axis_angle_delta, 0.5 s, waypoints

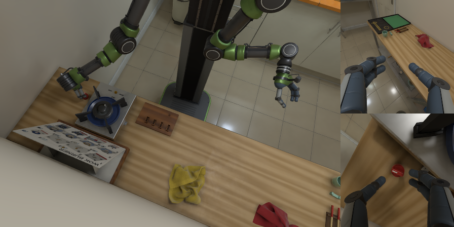R 448 -586 69, -3 3 -100, 74 67 0, 50, tips 0 -34 145, 12 33 147, -12 32 147. L 240 516 310, 53 63 -57, 76 -65 0, 50, tips 0 34 145, 12 -33 147, -12 -33 147. Base. Camera 866 75 1190, -38 -9 -92, -33 94 4

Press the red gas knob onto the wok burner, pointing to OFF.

right position: 0.0 -0.1 -1.0; rotation: -0.39 -0.34 -0.86 4.7; gripper: 5.0; thumb: 0.0 0.0 0.0; index: 0.0 0.0 0.0; middle: 0.0 0.0 0.0
left position: 0.0 0.0 0.0; gripper: 5.0; thumb: 0.0 0.0 0.0; index: 0.0 0.0 -0.1; middle: 0.0 0.0 -0.1
base: 0.0 0.0 0.0
